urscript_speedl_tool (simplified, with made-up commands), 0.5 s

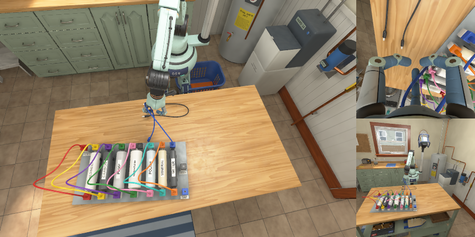R -86 761 416, -14 99 1, -4 0 -100, 20, tips 0 -18 132, 15 9 133, -15 9 133. Base. Camera 937, 4 90 44, 100 -4 0

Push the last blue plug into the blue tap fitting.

speedl(in_tool([-0.001, -0.003, -0.051, 0.00, 0.01, 0.01]), a=5)
rq_move(219)
set_thumb([0.000, 0.000, 0.000])
set_index([0.000, 0.000, 0.000])
set_middle([-0.002, 0.000, 0.000])
set_base([0.000, 0.000, 0.000])
